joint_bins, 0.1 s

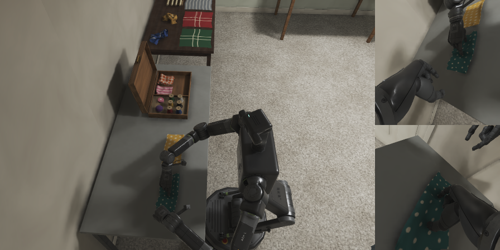R joints 55 14 -60 77 73 -69 -40, 473 46 814, 0 -1 -100, 2 100 -1, 50, tips 16 2 124, 15 91 124, 6 43 73, -10 40 66, -22 40 57. L joints 66 70 -62 108 89 -59 -10, 460 279 951, -1 -1 -100, -71 71 0, 22, tips 15 -21 124, 15 -73 125, 6 -43 74, -10 -40 66, -21 -39 60. Torso joints 290. Base. Camera 286 742 2336, 6 -62 -78, -100 -7 -2

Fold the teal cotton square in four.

128 128 128 128 128 128 128 110 128 132 128 128 122 128 128 128 128 128 128 128 128 128 128 128 128 128 128 128 128 128 59 128 128 128 128 128 128 128 128 128 128 128 128 128 128 128 128 128 128 128
